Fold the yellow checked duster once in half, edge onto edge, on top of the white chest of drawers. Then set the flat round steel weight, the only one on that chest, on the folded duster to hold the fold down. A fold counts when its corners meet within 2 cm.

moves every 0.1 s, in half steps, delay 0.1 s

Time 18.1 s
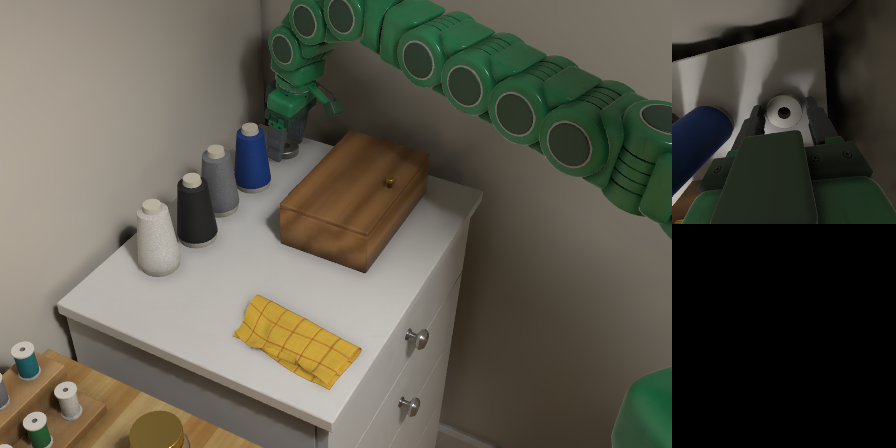C539 R485714568485598509550500587047e542637514

R500498500500500500490
R500498500500500500490
R500498500500500500490
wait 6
R501496501
hold
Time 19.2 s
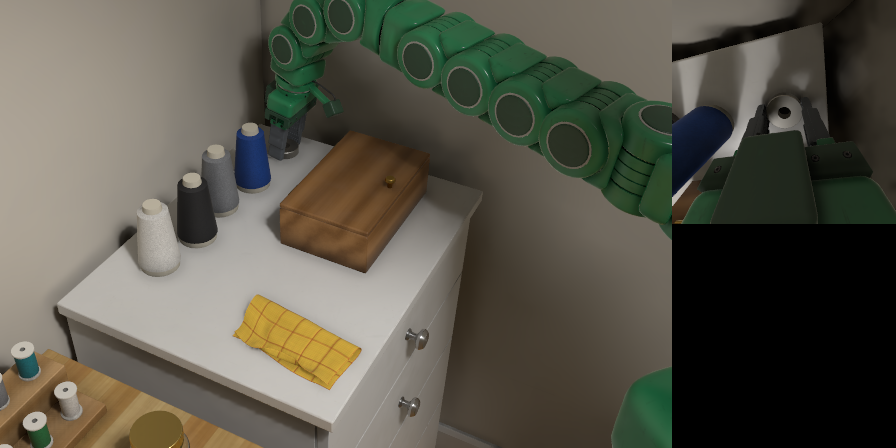C539 R485714568485598509550500587047e542637515

hold
hold
R501474499
R501446499
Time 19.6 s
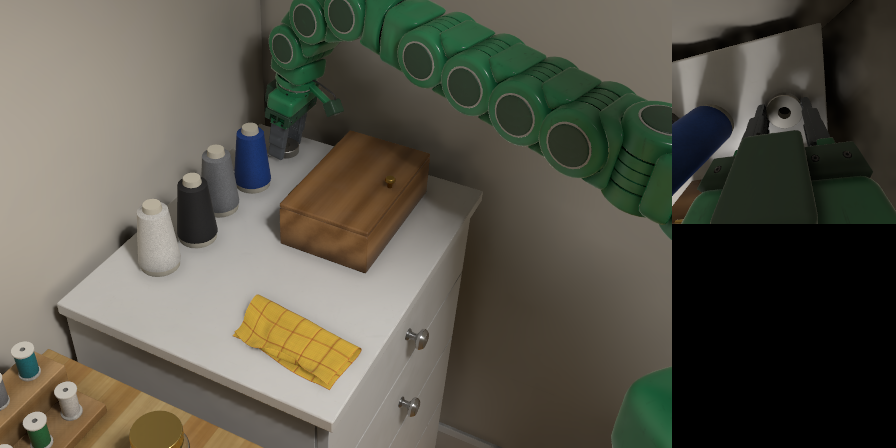C539 R485712568485598509550500587047e542635514

R500424500
R499414499
R499418496
R502434493
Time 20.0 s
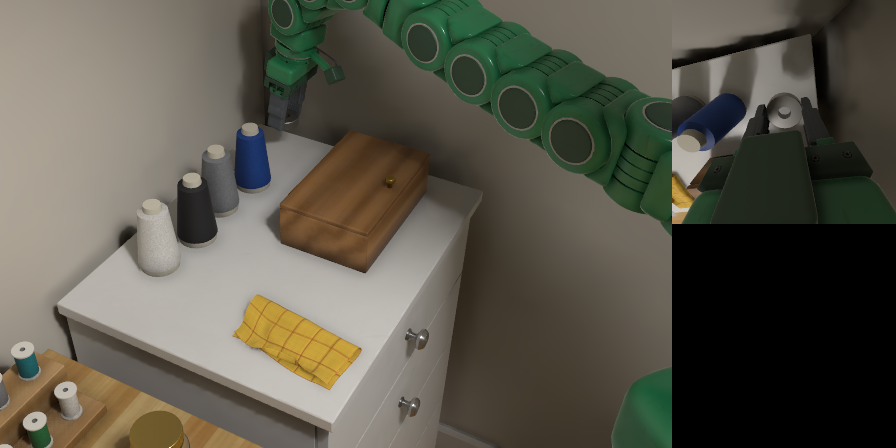C539 R485695568485598509550500587047e543629514

R503440489
R502450487
R499468484
R500484483
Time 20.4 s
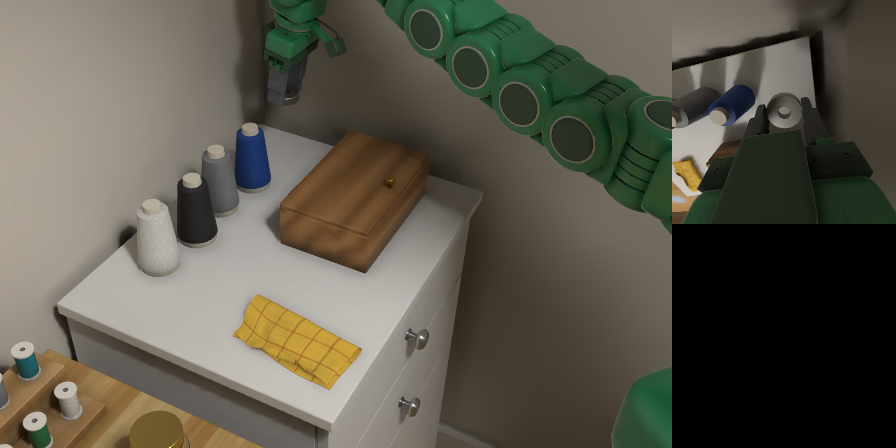C539 R485684565485598509550500587047e544622512

R502488482
R502482482e498456474
R502486479e494464473
R502486479e496468476
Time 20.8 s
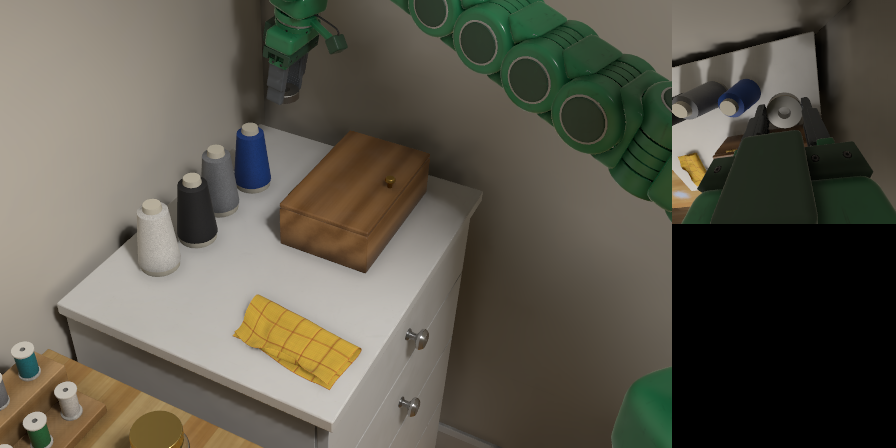C539 R485682561485598509550500587047e543613507

R500484480e499470479
R502484479e499472479
R502488462e498460463
R504494441e504446449
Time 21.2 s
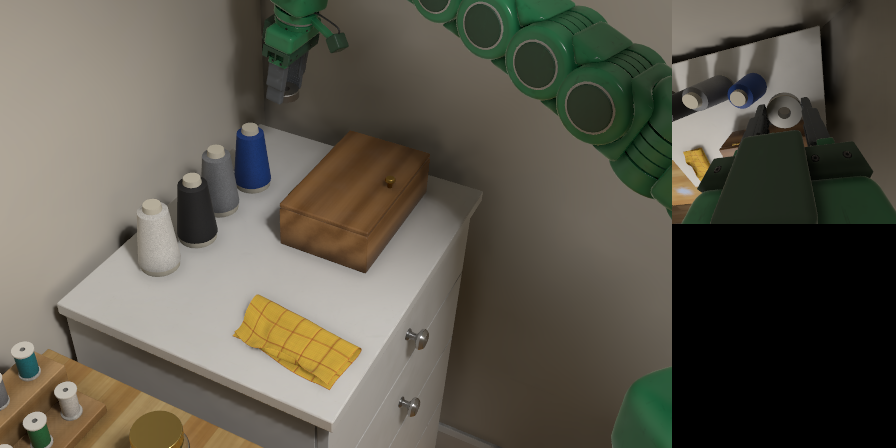C539 R486679555485598509550500587047e544605501

R504494427
R507498415
R506496408
R506498403
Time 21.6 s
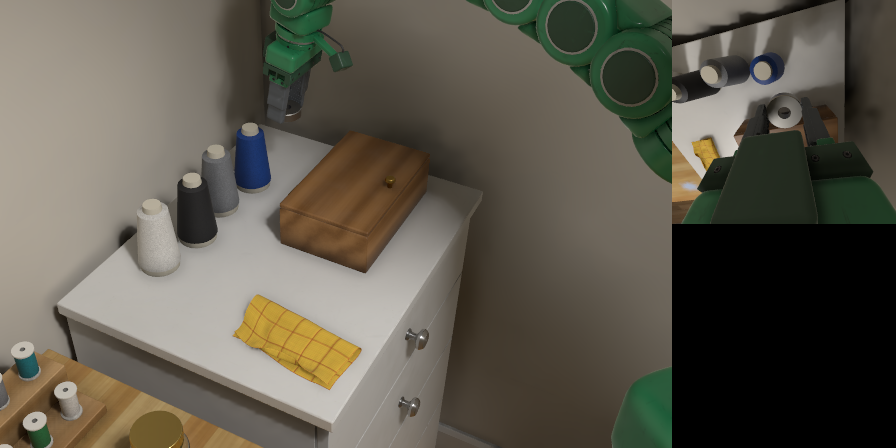C539 R487679537484598509550500587047e547591489

R508498395
R507496394499502499500
R505498393
R505496395
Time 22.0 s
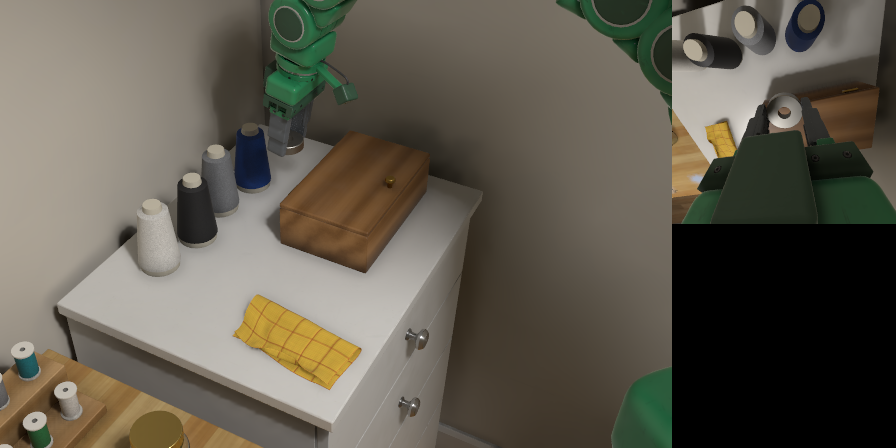C539 R488679513485598509550499586047e549581474

R507500394
R505500393
R504500394
R505514398
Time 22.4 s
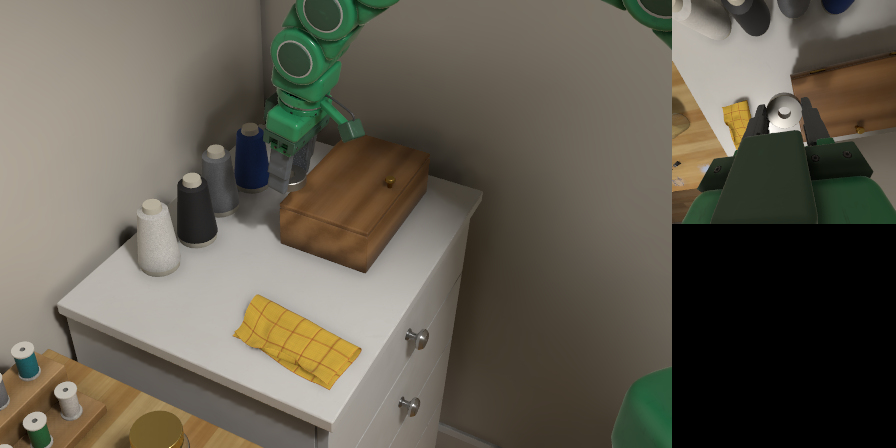C539 R490680489485598509550499586047e550575457

R503524405
R503536414
R500542422
R503550428
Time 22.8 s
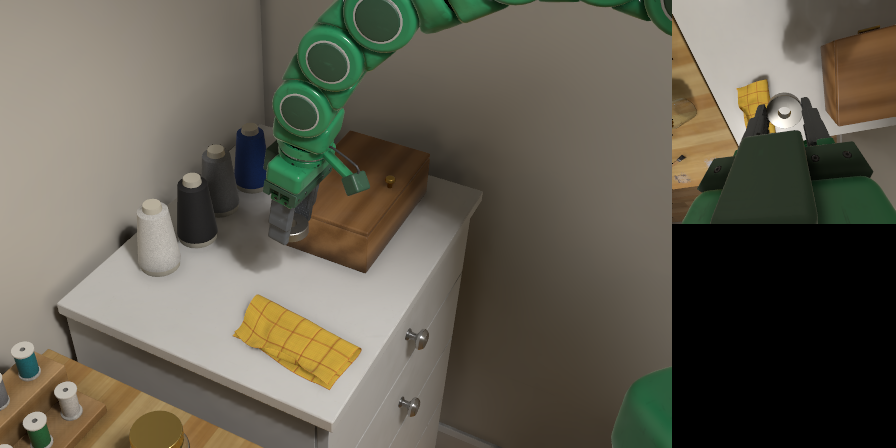C539 R490687470485598509550500586047e548576444

R506556431
R503558434
R503556434
R503550445
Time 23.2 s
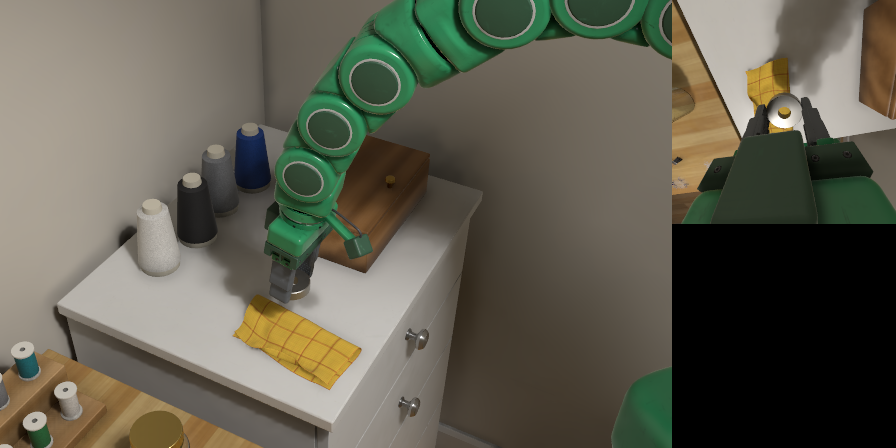C539 R491701455485598509550500586047e543583433

R504542463
R500536477
R499532490
R500530497
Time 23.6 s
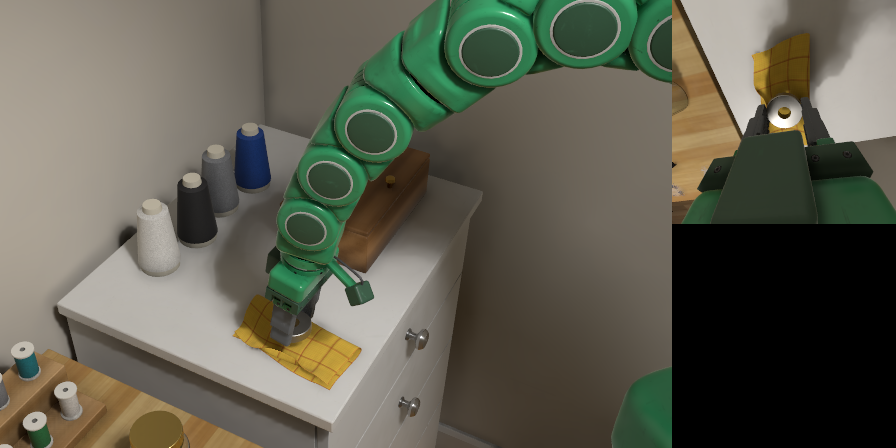C539 R492710449485599509550500586047e540588430

R501528501
R501520501
hold
hold
